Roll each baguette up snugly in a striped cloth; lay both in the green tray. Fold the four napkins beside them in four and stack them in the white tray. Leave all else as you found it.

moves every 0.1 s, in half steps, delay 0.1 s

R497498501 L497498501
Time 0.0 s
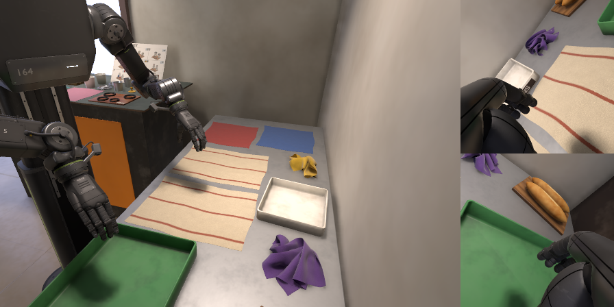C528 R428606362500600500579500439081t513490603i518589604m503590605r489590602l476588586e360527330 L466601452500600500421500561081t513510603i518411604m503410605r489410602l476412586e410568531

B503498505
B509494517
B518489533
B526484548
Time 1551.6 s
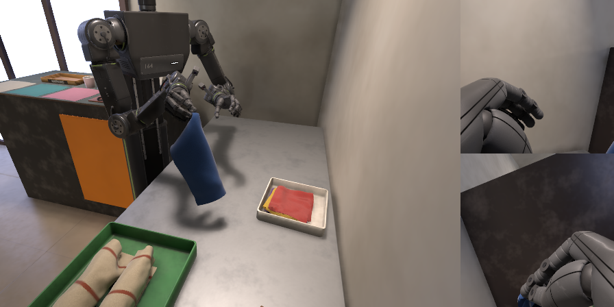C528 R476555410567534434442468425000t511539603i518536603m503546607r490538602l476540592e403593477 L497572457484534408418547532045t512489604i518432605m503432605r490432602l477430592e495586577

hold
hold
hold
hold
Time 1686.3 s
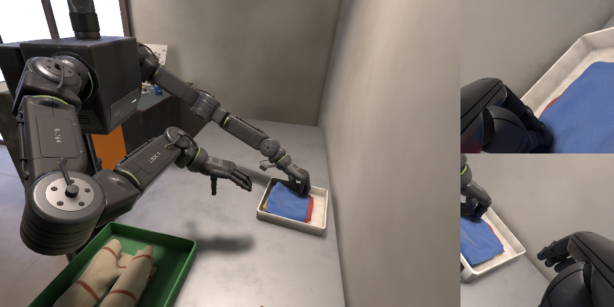C528 R503604394531595503595469500081t513490603i518589604m503590606r489590602l477587586e441563321 L567639433525594477425534557000t510457602i517465603m502457606r490462602l477461592e478579490

hold
hold
L496500502
hold
hold
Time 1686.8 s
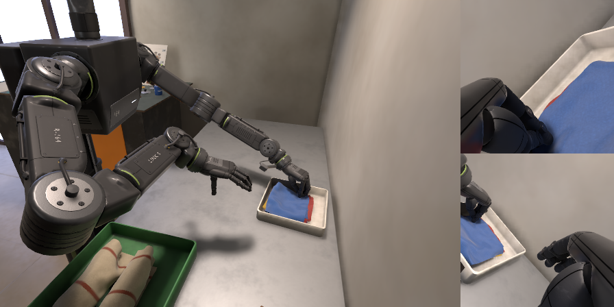C528 R503605394531595503595469500081t513490603i518589604m503590606r489590602l477587586e441563321 L567639433525594477425534557000t510457602i517465603m502457606r490462602l477461592e478579489

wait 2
L496492502
L496484502e505490515
L495470504
L494454503
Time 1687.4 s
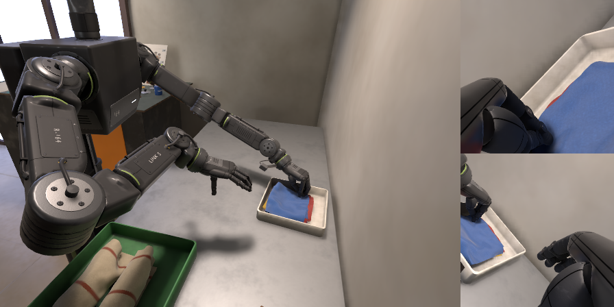C528 R503605394531595503595469500081t513490603i518589604m503590606r489590602l477587586e441563321 L567638433525594477425534557000t510457602i517465603m502457606r490462602l477461592e478578490

L489446507
L484442511
L479446520502500501500
L474450529501498503500
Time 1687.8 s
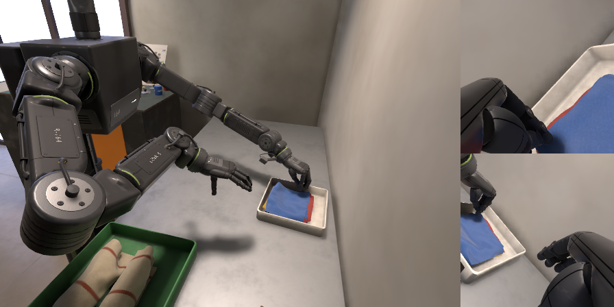C528 R503605394531595503595469500081t513490603i518589604m503590606r489590602l477587586e441563321 L566631434525594477425534557000t510457602i517465603m502457606r490462602l477461592e478576498

L470456536502498504500t504497499i500499500m502504498r500496500l500496500
L467458541502498504500t503501501i502496502m502503499
L464458541502498504500t502503501i502495502m501502499
L464460541502498504500t501502500i502497501
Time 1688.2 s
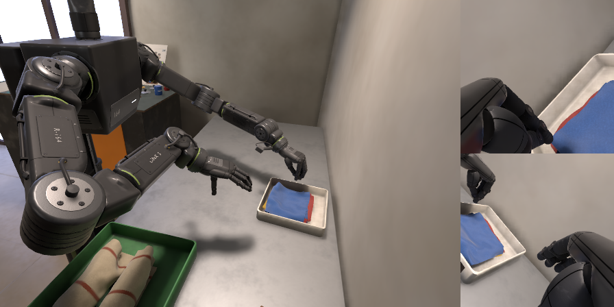C528 R503605394531595503595469500081t513490603i518589604m503590606r489590602l477587586e441563321 L562623439524595479424532556000t510458602i517463603m503456606r490459602l477458592e476576508

L465464540503498506500t500504501i501497501
L469466537t500503501i501497501
L476472530502498504500t500501500i501498501m500503499
L482480522i502498501
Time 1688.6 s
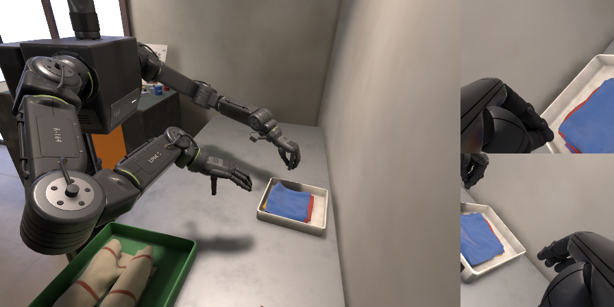C528 R503605394531595503595469500081t513490603i518589604m503590606r489590602l477587586e441563321 L556617446522596480422529555000t510459602i519462604m503456606r490458602l477457592e473575518

Lt500503500i502497501m500502499
hold
Lt499501500
L497498501m501502499
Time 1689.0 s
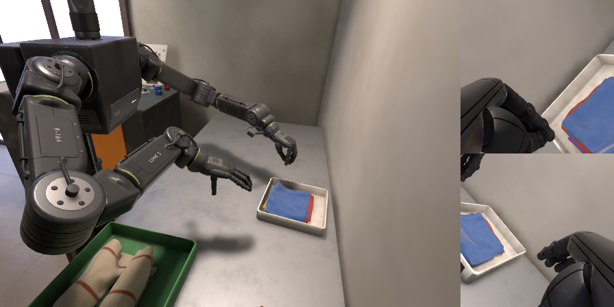C528 R503605394531595503595469500081t513490603i518589604m503590606r489590602l477587586e441563321 L554614448521596481421528555000t511459601i520462604m502457606r490458602l477457592e472575521

Li501498501
hold
hold
hold
hold
Lm500502499
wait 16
Li500499500
hold
hold
hold
hold
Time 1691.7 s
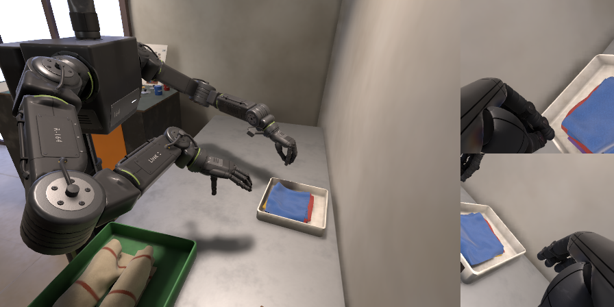C528 R503605394531595503595469500081t513490603i518589604m503590606r489590602l477587586e441563321 L554614448521596481421528555000t511459602i520461604m502457606r490458602l477457592e472574521

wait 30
L495502497502504504500
L492508493505508508500
L489518487509514512500
L486528480512518514500
L484534476517522519500e529480466
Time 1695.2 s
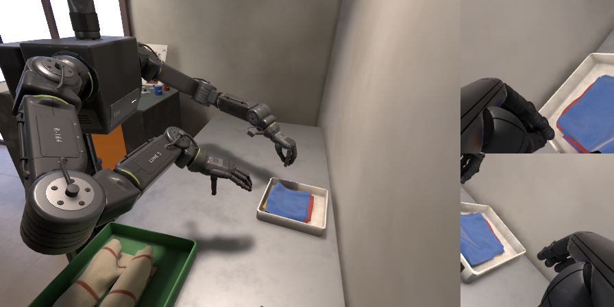C528 R503604394531595503595469500081t513490603i518589604m503590606r489590602l477587586e441563321 L553616448517597483423524559000t511459602i520461604m502457606r490458602l477457592e473573520

L482536475518526520500
L482538475517526522500
L481540477516524521500
L485542482512518514500
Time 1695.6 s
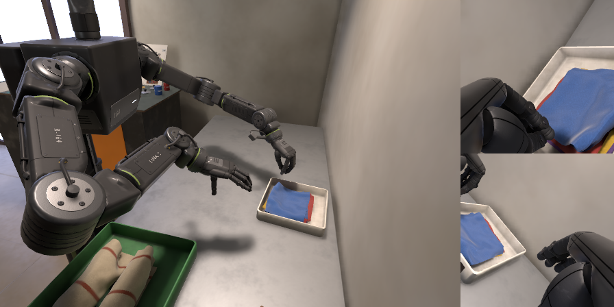C528 R503605394531595503595469500081t513490603i518589604m503590606r489590602l477587586e441564321 L550622444504599491430509570000t511459602i520461604m502457606r490458602l477457592e478571514

L487544487508512510500
L491546492
L493546496
L496540500i500501500m501503499r500502500
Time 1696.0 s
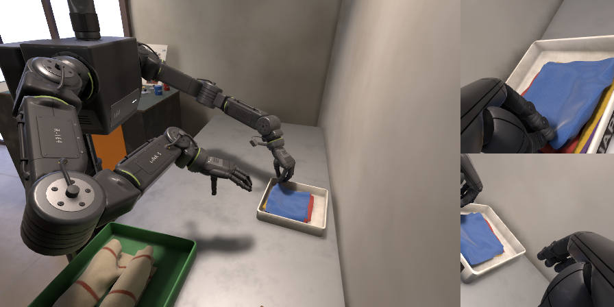C528 R503605394531595503595469500081t513490603i518589604m503590606r489590602l477587586e441564321 L548630441496600497436500577000t511459602i520461604m502457606r490458602l477457592e479572508

L496532500t501493497i499505498m501505497r500504500l500504500
L497524501t502484493i497510496m501508496
L497516501t503482491i497509496m501508496
L497510501i499510496
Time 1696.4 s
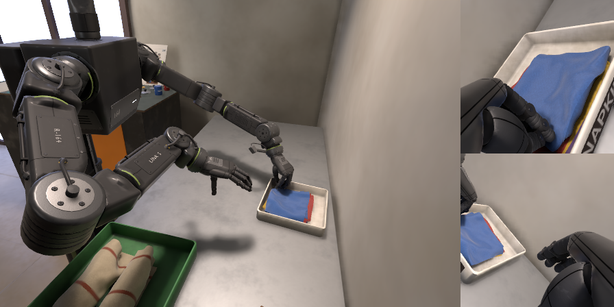C528 R503605394531595503595469500081t513490603i518589604m503590606r489590602l477587586e441564321 L548636441496600497436500577000t511458601i518463604m502457606r489461602l477459592e478574505

L497506501t506482491i502511495
Lm502510495
Lt507482492
Lt507482492i500509496
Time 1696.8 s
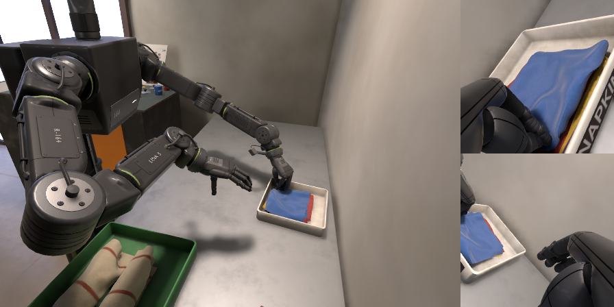C528 R503605394531595503595469500081t513490603i518589604m503590606r489590602l477587586e441564321 L548638441496600497436500577000t508458602i516465603m502455607r490462602l477461592e478575504

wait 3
Lt505483491
hold
L499500502
hold
hold
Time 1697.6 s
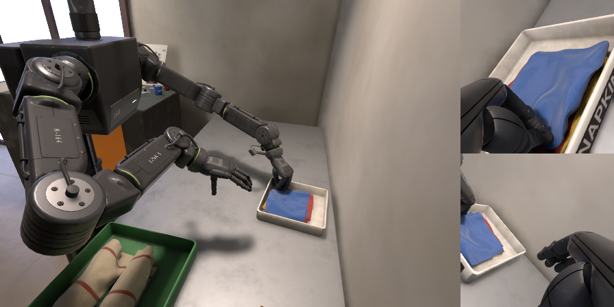C528 R503605394531595503595469500081t513490603i518589604m503590606r489590602l477587586e441564321 L548638441496600497436500577000t510457602i518464603m502456606r490462602l477461592e478575504

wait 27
L497500501
L497504501
hold
L497506501
hold
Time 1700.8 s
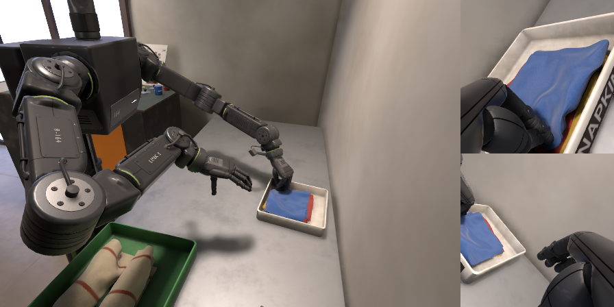C528 R503605394531595503595469500081t513490603i518589604m503590606r489590602l477587586e441564321 L548638441496600497436500577000t510457602i518464603m502456606r490462602l477461592e478575504

hold
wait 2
L499494502
L499484502
L499466502
